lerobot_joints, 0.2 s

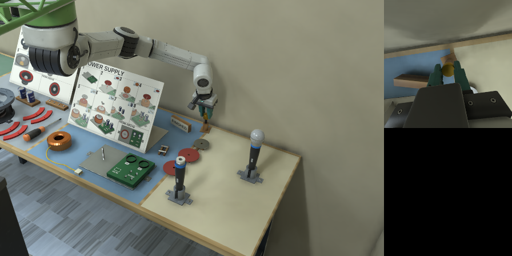R joints -1 77 106 65 -68 -61 -63, 858 -324 928, 30 -5 -95, -17 -99 0, 26. Torso joints 567. Base. Camera -480 -638 1808, 79 22 -57, 30 -95 5
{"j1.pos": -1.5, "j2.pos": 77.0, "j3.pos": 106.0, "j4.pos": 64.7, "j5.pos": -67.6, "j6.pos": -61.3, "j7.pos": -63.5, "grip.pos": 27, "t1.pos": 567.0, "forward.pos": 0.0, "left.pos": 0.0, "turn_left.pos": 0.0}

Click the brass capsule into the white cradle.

{"j1.pos": -2.5, "j2.pos": 80.9, "j3.pos": 106.0, "j4.pos": 68.6, "j5.pos": -69.9, "j6.pos": -63.3, "j7.pos": -64.7, "grip.pos": 16, "t1.pos": 565.7, "forward.pos": 0.3, "left.pos": 0.0, "turn_left.pos": 0.0}
